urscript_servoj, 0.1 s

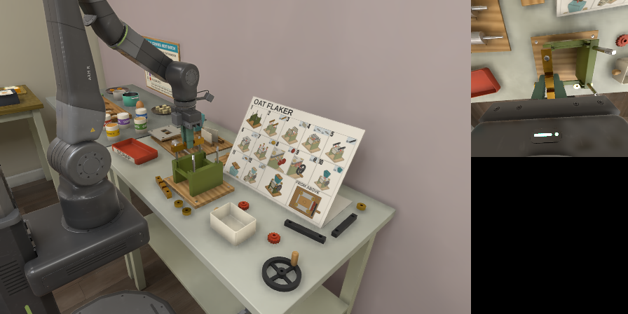R joints -11 15 112 0 53 11, 388 -5 1007, 1 0 -100, 0 -100 0, 16. Torso joints 477. Base. Camera -84 -776 1431, 59 66 -47, 76 -66 2
servoj([-0.1874, 0.2549, 1.9569, -0.0031, 0.9229, 0.1910])
rq_move(218)
set_torso([0.477])
set_base([0.000, 0.000, 0.0000])

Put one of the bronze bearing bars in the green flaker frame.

servoj([-0.1872, 0.2652, 1.9613, -0.0032, 0.9082, 0.1905])
rq_move(254)
